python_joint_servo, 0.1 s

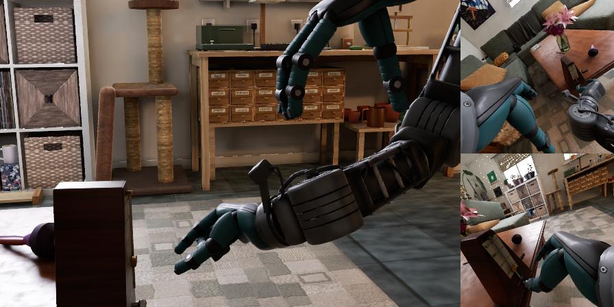R joints 18 -1 -40 74 -52 -87 156, 599 -135 94, 81 -9 -58, -10 -99 2, 27, tips 15 18 125, 15 76 125, 6 43 75, -10 40 66. L joints 20 -5 -30 127 -14 -114 22, 456 58 325, 0 0 -100, -100 0 0, 96, tips 15 12 123, 21 -106 124, 4 -106 125, -13 -107 122. Torso joints 303. Camera 667 531 386, -19 -96 -22, -98 20 0
right.servo_j([0.317, -0.009, -0.696, 1.285, -0.905, -1.511, 2.727])
right.gripper.move(0.027)
right.move_thumb(0.015, 0.018, 0.125)
right.move_index(0.015, 0.076, 0.125)
right.move_middle(0.006, 0.043, 0.075)
right.move_ring(-0.010, 0.040, 0.066)
left.servo_j([0.354, -0.089, -0.519, 2.215, -0.242, -1.990, 0.383])
left.gripper.move(0.096)
left.move_thumb(0.015, 0.012, 0.123)
left.move_index(0.021, -0.106, 0.124)
left.move_middle(0.004, -0.106, 0.125)
left.move_ring(-0.013, -0.107, 0.122)
torso.move(0.303)

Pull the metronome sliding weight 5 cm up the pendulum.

right.servo_j([0.332, -0.025, -0.687, 1.255, -0.907, -1.513, 2.745])
right.move_thumb(0.015, 0.017, 0.125)
right.move_ring(-0.010, 0.039, 0.066)
left.servo_j([0.352, -0.089, -0.519, 2.216, -0.241, -1.990, 0.383])
